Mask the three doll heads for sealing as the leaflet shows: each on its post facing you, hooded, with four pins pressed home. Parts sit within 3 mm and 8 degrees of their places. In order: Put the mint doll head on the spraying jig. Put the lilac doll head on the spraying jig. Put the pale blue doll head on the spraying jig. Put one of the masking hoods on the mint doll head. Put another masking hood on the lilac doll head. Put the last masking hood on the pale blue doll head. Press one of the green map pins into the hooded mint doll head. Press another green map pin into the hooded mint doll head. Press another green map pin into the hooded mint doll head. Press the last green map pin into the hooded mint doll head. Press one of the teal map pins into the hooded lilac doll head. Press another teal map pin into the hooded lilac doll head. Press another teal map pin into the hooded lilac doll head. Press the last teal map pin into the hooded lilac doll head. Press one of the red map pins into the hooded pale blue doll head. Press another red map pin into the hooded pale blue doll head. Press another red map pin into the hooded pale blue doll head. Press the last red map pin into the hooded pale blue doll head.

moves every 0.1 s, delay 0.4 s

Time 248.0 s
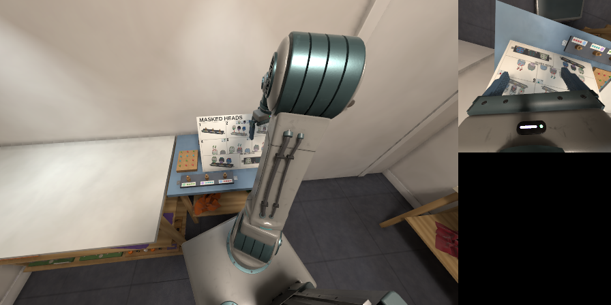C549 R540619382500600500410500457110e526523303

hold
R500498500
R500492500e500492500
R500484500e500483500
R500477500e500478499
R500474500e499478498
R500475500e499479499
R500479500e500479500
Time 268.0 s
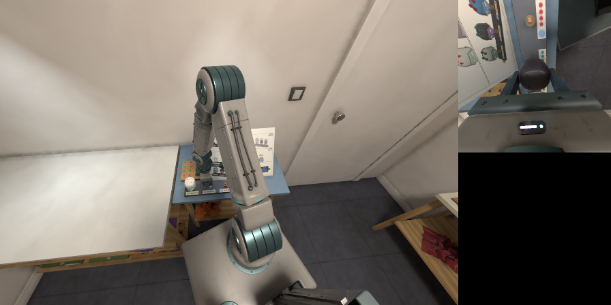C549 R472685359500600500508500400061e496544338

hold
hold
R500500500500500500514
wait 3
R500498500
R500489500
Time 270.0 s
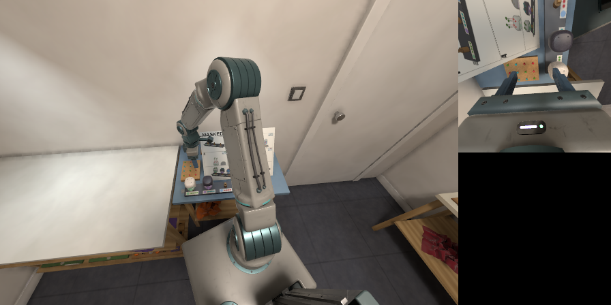C549 R456659382500600500509500400075e502541337

R485496551
R493497552
R504498552501500501500
R519502548
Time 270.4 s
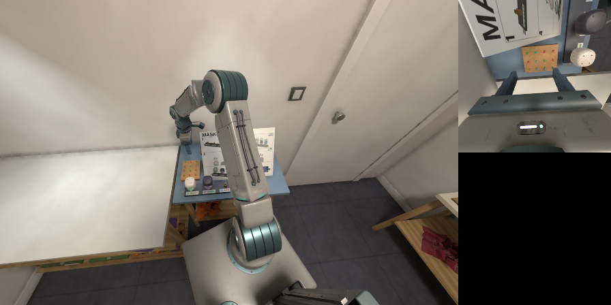C549 R446656403500600500509500400075e497552347

R531507541
R539513531
R543518522501499500500
R545523515
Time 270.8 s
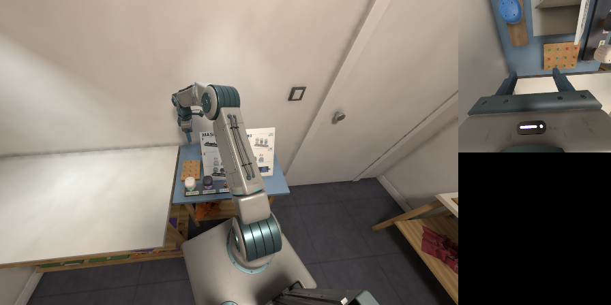C549 R448656424500600499510499400075e495566357

R542529511
R534534507
R524536503
R512531501
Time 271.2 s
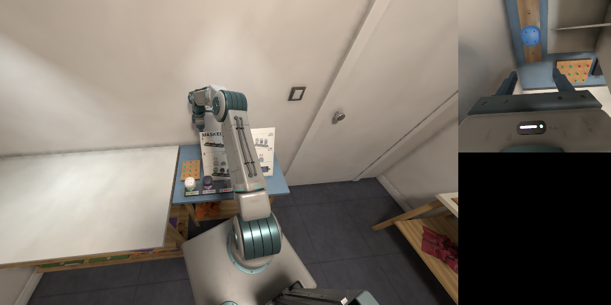C549 R466663435500600500511500401075e504571362

R504522500
R500511500
hold
hold
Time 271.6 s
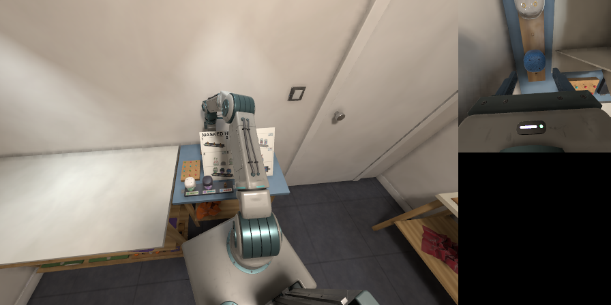C549 R477678436500600500511500401075e509577366

R500507500
R500515499
R500521499
R500521500
